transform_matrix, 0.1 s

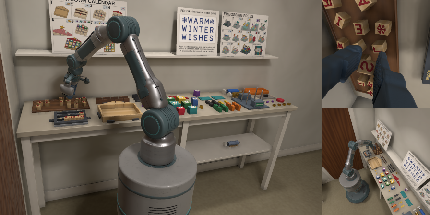R 526 431 82, 34 23 -91, -93 24 -29, 23. Base. Camera -867 211 609, 90 -21 -38, -19 -98 9
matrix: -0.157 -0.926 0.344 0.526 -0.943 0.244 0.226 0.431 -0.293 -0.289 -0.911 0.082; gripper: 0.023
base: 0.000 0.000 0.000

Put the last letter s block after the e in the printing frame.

matrix: -0.536 -0.801 0.266 0.497 -0.750 0.597 0.284 0.440 -0.386 -0.048 -0.921 0.086; gripper: 0.019
